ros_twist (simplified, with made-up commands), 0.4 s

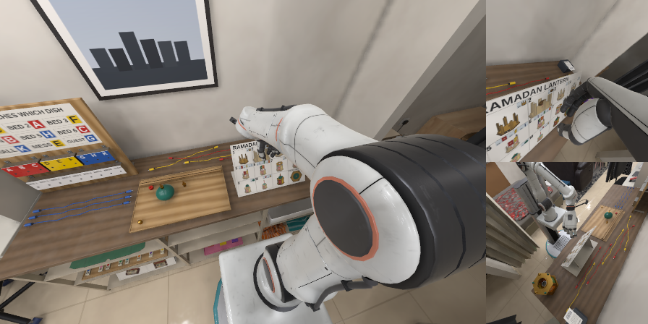R 507 -115 1049, 1 -2 -100, 46 -89 2, 26, tips 21 43 177, 34 90 178, 9 90 178, -14 57 94, -31 55 84. Base. Head -15 48. Camera 17 136 1596, 65 -17 -74, -26 -97 0

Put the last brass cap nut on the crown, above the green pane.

twist: {linear: {x: 0.013, y: 0.280, z: -0.021}, angular: {x: -0.02, y: 0.01, z: -0.05}}
gripper: {position: 0.026}
thumb: {thumb_x: 0.000, thumb_y: 0.000, thumb_z: 0.000}
index: {index_x: 0.000, index_y: 0.000, index_z: 0.000}
middle: {middle_x: 0.000, middle_y: 0.000, middle_z: 0.000}
ring: {ring_x: 0.000, ring_y: 0.000, ring_z: 0.000}
little: {little_x: 0.000, little_y: 0.000, little_z: 0.000}
cmd_vel: {linear: {x: 0.000, y: 0.000}, angular: {z: 0.000}}
head: {pan: 0.00, tilt: 0.00}
